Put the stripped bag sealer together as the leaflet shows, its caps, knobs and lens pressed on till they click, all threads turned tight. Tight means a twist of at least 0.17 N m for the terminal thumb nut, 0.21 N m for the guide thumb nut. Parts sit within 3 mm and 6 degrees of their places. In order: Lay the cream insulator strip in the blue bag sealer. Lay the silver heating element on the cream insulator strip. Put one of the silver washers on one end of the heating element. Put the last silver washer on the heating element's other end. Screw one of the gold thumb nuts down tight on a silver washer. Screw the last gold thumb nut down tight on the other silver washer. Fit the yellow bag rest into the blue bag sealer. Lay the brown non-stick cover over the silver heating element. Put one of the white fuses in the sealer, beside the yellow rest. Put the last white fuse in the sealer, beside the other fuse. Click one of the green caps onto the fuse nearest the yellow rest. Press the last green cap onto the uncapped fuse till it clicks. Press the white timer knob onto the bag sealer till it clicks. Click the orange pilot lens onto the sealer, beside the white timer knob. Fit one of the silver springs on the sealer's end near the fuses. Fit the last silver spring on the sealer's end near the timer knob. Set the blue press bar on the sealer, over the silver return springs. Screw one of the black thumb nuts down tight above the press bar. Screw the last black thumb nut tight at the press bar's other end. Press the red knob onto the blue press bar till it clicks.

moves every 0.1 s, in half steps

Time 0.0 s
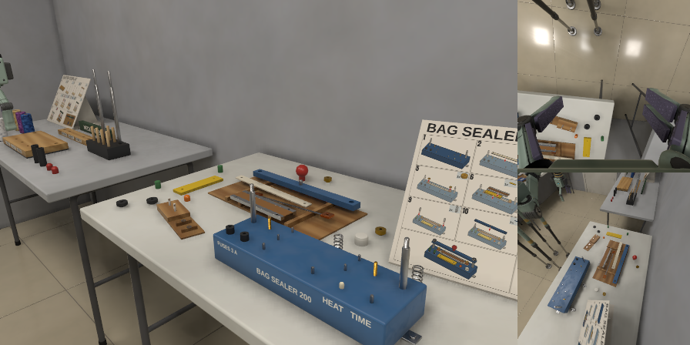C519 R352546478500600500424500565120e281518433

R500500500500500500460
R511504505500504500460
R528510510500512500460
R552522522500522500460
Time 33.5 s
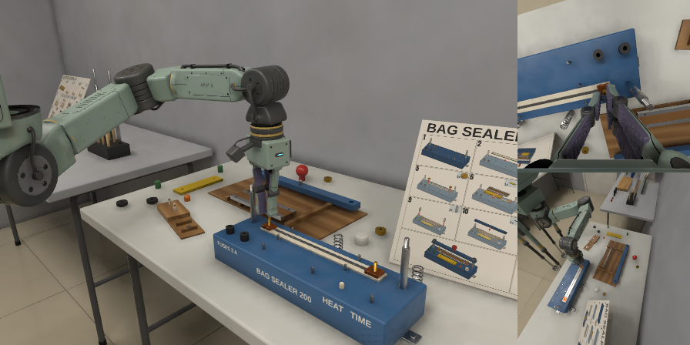C519 R500588444500600500451500587008e427531497

R498524500
R498522500
R500522500
R500520500
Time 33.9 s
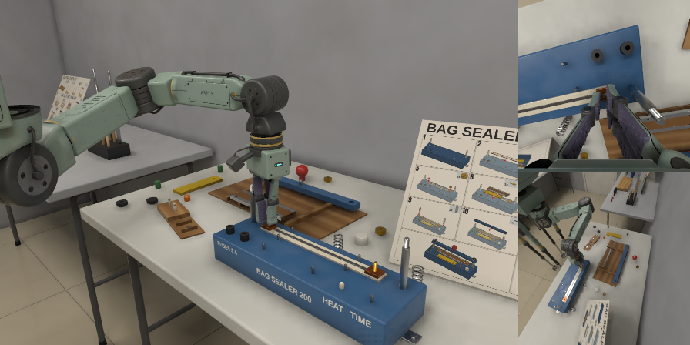C519 R500592444500600500451500587008e427533498

R500514500
hold
hold
R500500500500498500510
R500500500500498500507
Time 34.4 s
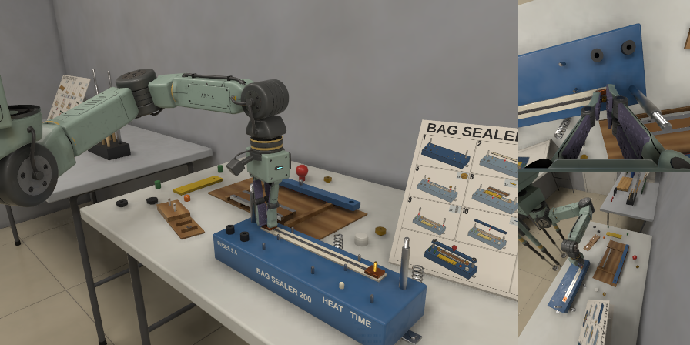C519 R500593444500600500450500587009e428534498

R500500500500500500500
hold
R500498500
R500484500
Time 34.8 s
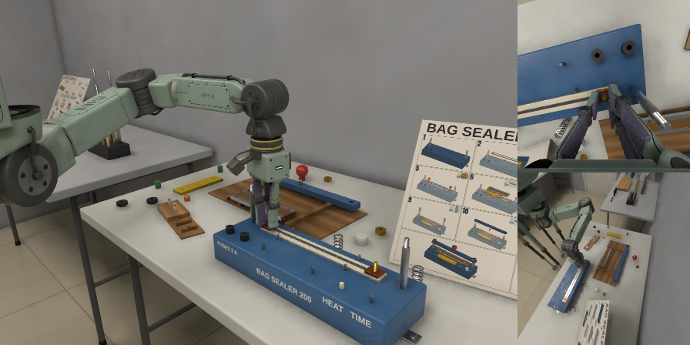C519 R500593444500600500450500587015e428534498

R497466497
R478444489
R456434478500500500516e476460499
R433450469e464464504
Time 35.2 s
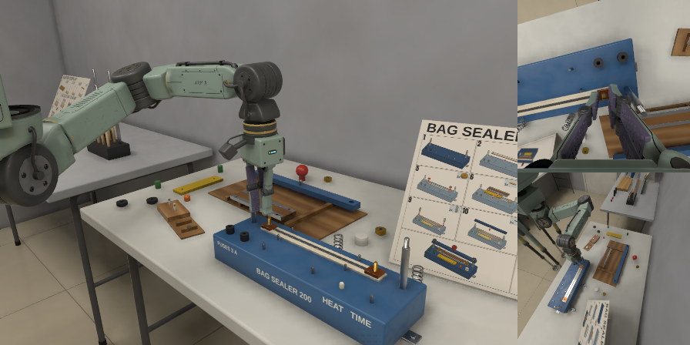C519 R496583442500600500450500587016e425529498

R415474467e455476510
R405492485
R405498514500502502500
R412502544
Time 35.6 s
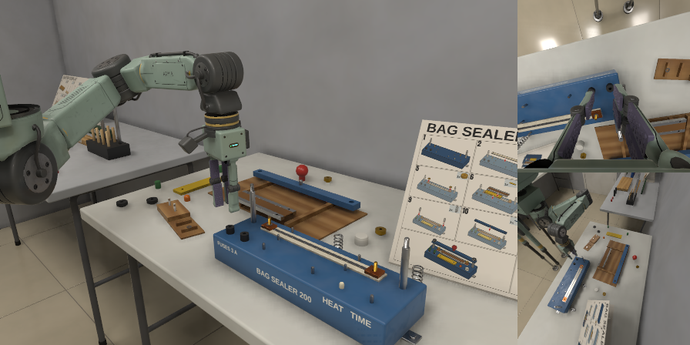C519 R480580439501600500451500587031e412526502

R422502567e392522527
R435502580e391526521
R442500585e397530514
R446502588500502502500e398532508
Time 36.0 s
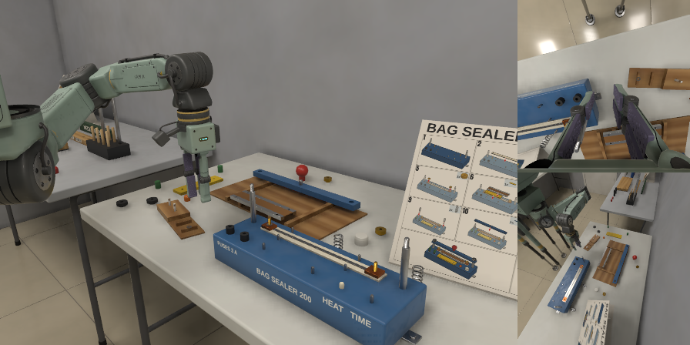C519 R464580455501600500451500587031e390532506

R447506591
R451526583
R459544567
R474552541
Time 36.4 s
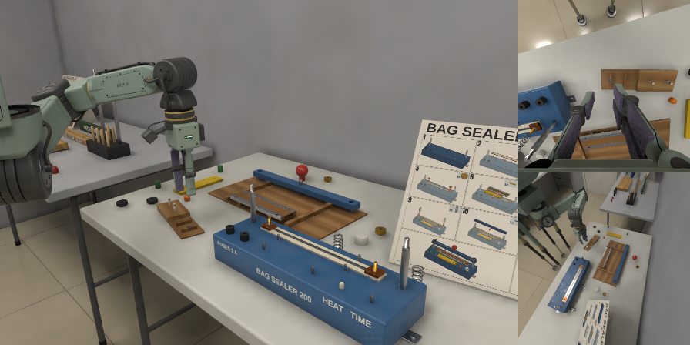C519 R455583470500600499452501588031e372541506

R490544518
R499526504
hold
hold
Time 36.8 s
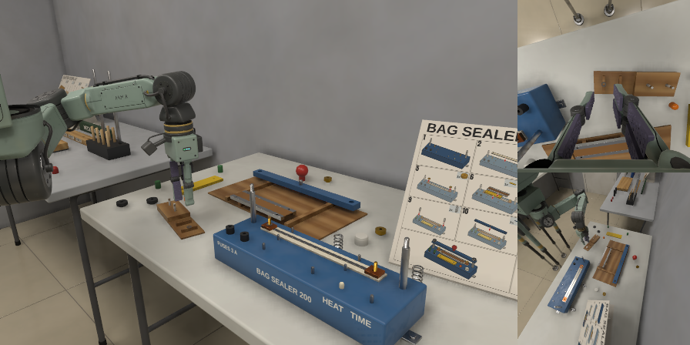C519 R453590474500600500452500588031e370544507

R500500500
hold
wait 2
R500520500
R500544500e496518501
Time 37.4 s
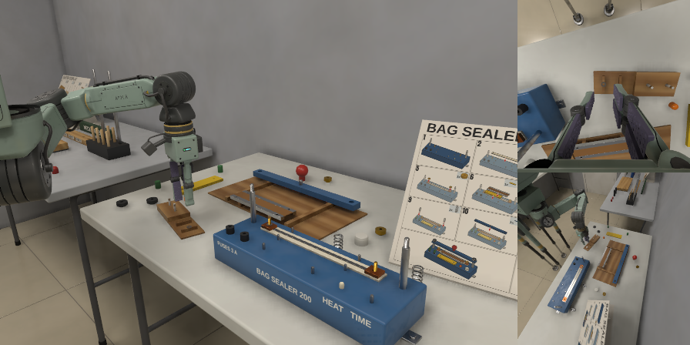C519 R453592474500600500452500588031e370545507

R500568500500502500500e496528501
R500576498
R500562498
R498540500
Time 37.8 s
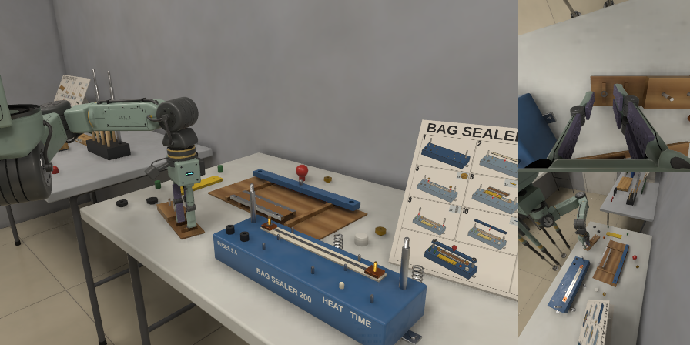C519 R453604473500600500453500588031e369552507

R498520500
R500506500
hold
R500498500500500500469
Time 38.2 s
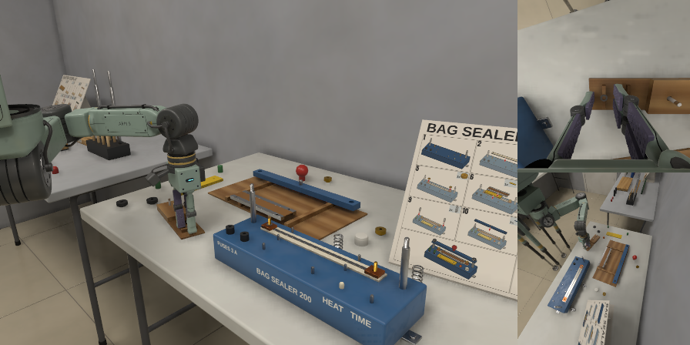C519 R452608473500600500453500588031e369553507

hold
R500500500
hold
hold
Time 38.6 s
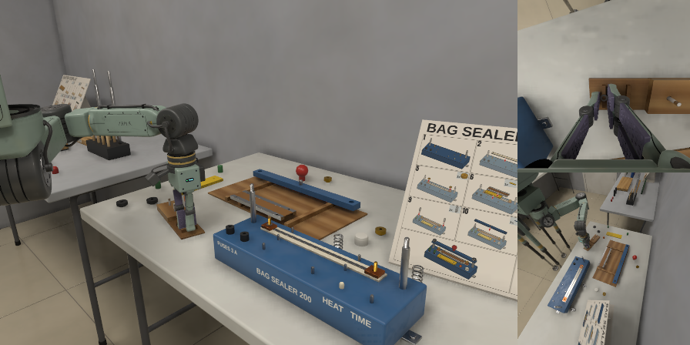C519 R452608473500600500453500588010e369553507

hold
hold
hold
hold
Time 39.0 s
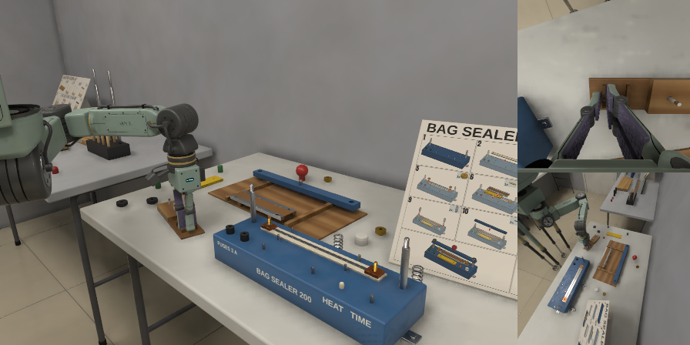C519 R452608473500600500453500588009e369553507

hold
R500480500
R500456500
R506426493e512458501
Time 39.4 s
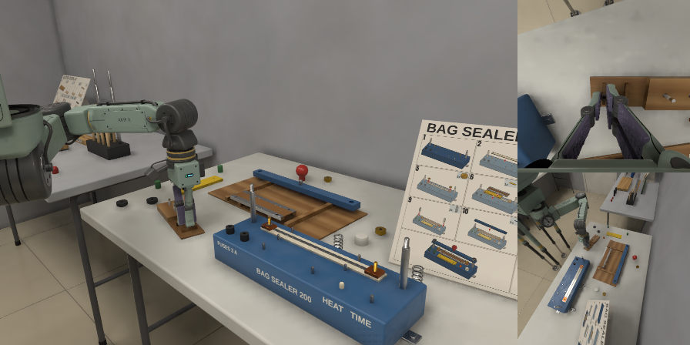C519 R452605473500600500453500588008e369551507

R516410483e528444502
R535422461
R555446438
R569470421500500500500
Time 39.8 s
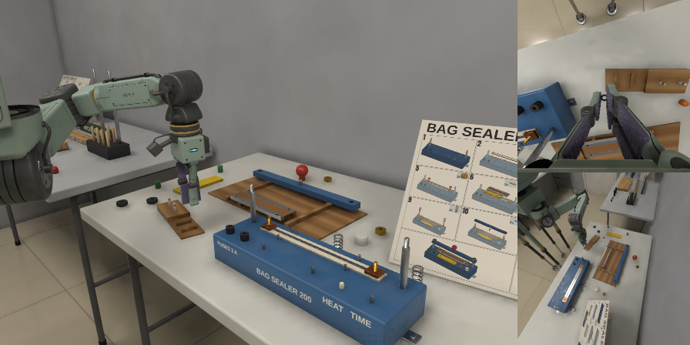C519 R459588466500600500453500588008e380541508

R574486416e617466497
R574494416e615466489
R576494416
R576494416
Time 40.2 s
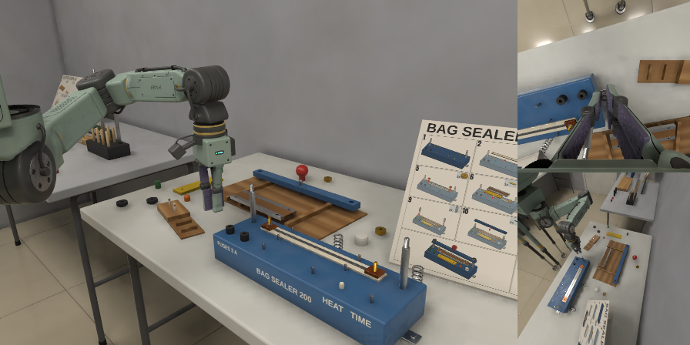C519 R474586449499600500453499588008e405534505

R577494421
R583494422498498498500
R584494424e603480451
R588494427
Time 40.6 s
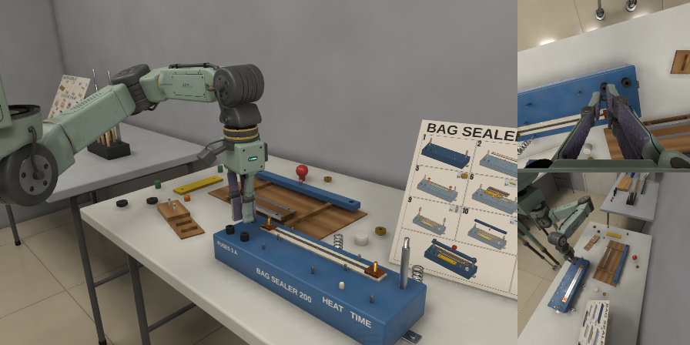C519 R488585434500600500452500588008e428530497

R589494432
R590494436
R593494439e585498433
R597494440e580496428
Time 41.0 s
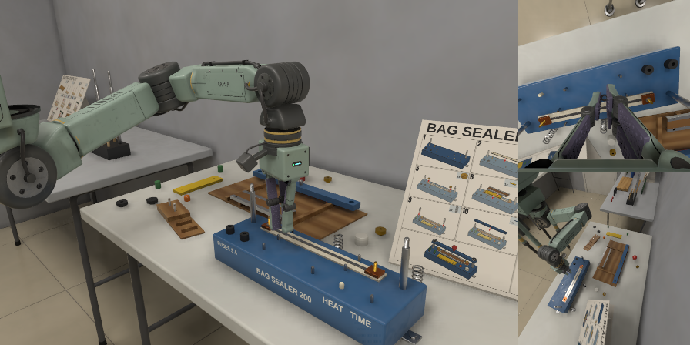C519 R507583420500600500452500588008e447530484

R597494444e575498422
R596494447500500498500e569504421
R600496446e566508414
R595502449e560510413
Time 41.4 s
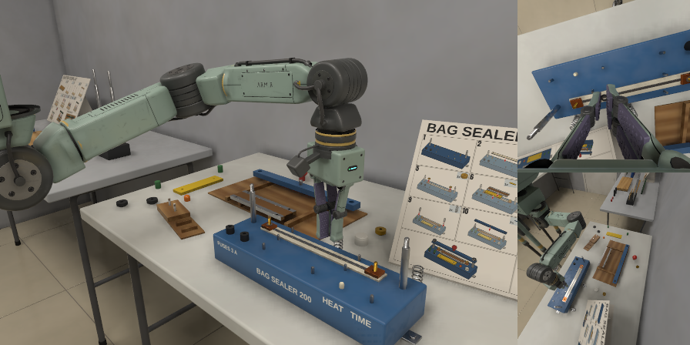C519 R529582406499600500452500588008e462530466

R586508454e551514417
R563518467e536516438
R539526482
R517522496500498498500
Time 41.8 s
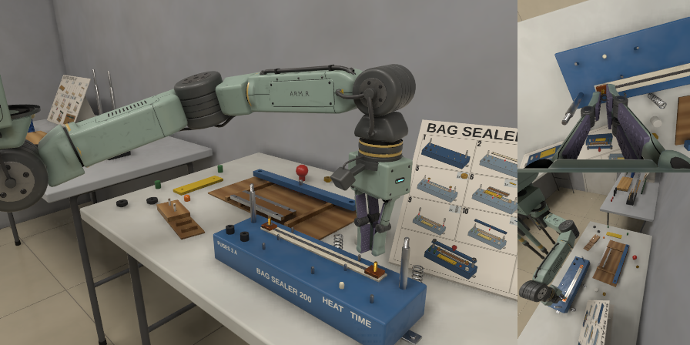C519 R542585398500600500452500588008e471533452

hold
hold
hold
hold
hold
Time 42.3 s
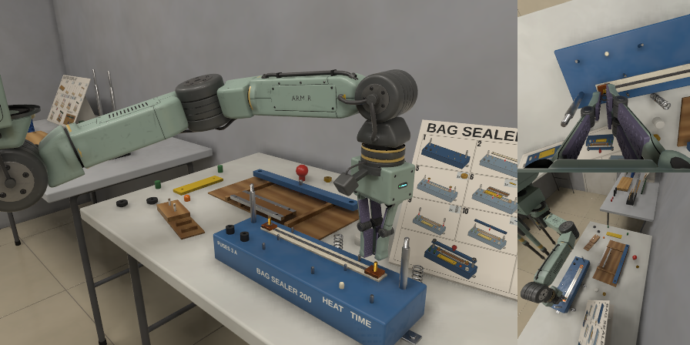C519 R543586398500600500451500587008e471534452

hold
R500510502
R502520502
R502526500
R500524500
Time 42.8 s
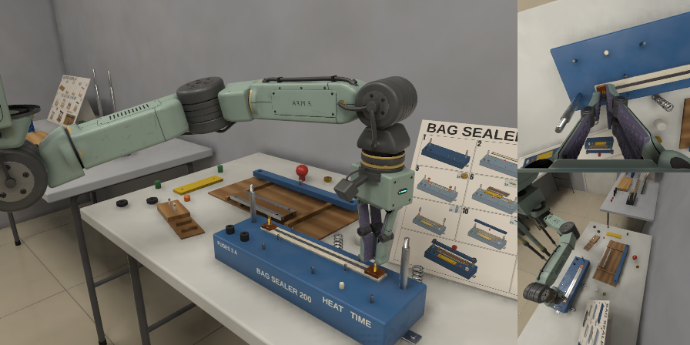C519 R543589399500600500451500587008e471535453

R500522500
R500520500
R500514500
hold
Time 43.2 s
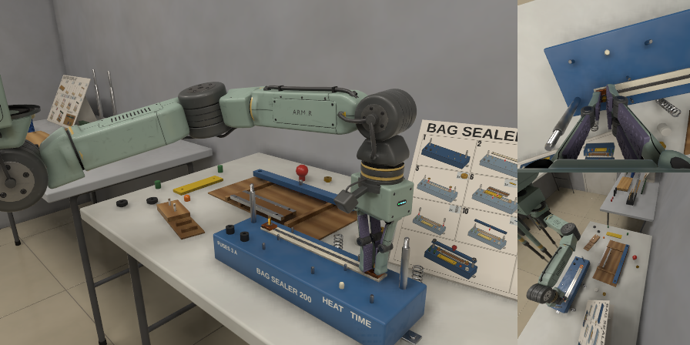C519 R543593399500600500451500587008e471538453

hold
R500500500500500500510
R500500500500500500506
hold
